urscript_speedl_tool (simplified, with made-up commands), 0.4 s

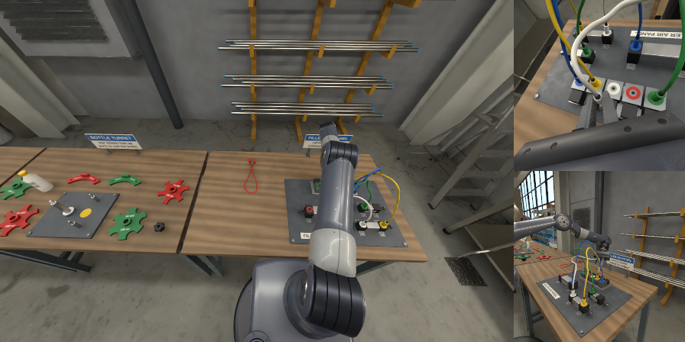R 410 660 540, 33 71 -62, -88 -1 -47, 13. Base. Head 4 50. Camera 767, 0 77 64, 100 0 0

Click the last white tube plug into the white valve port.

speedl(in_tool([0.011, 0.020, 0.018, 0.00, 0.03, 0.01]), a=5)
rq_move(255)
set_base([0.000, 0.000, 0.000])
set_head([0.00, 0.00])
